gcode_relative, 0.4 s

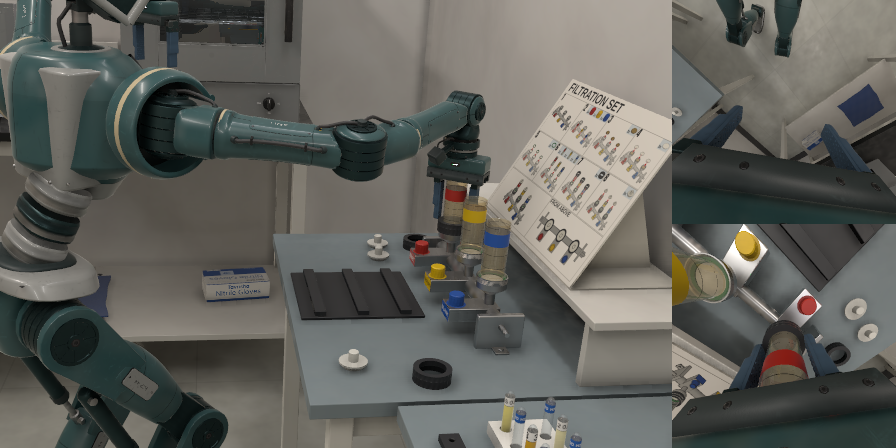R 544 -462 888, 0 0 -100, -30 95 0, 55. L 308 185 1120, 0 0 -100, 0 100 0, 110. Base. Camera -724 -1324 1391, 69 64 -33, 69 -72 5

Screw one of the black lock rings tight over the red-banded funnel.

T1 G91 G1 X-0.5 Y-0.2 Z0.9 A0.0 B0.0 C-0.2 S70.3
